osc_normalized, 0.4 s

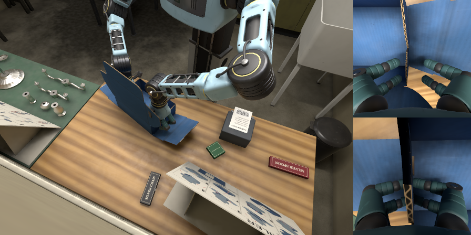R 371 -114 -4, 5 0 -100, -2 100 0, 0, tips 19 -6 107, 19 6 107, -19 7 107, -19 -6 107. L 396 133 68, 6 0 -100, -2 100 0, 40, tips 19 28 114, 19 -29 115, -19 -28 115, -19 27 114. Base. Camera 662 478 776, -40 -37 -84, -69 73 0

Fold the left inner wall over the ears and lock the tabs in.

[0.001, 0.000, 0.004, 0.002, -0.021, 0.000, 0.99, 0.000, 0.000, 0.000, 0.000, 0.000, 0.000, 0.000, 0.000, 0.000, 0.000, 0.000, 0.000, 0.079, 0.515, 0.068, 0.002, 0.033, 0.001, -0.01, 0.000, 0.015, 0.007, 0.000, 0.006, -0.005, 0.000, 0.008, -0.004, 0.000, 0.000, 0.000, 0.000, 0.000, 0.000]
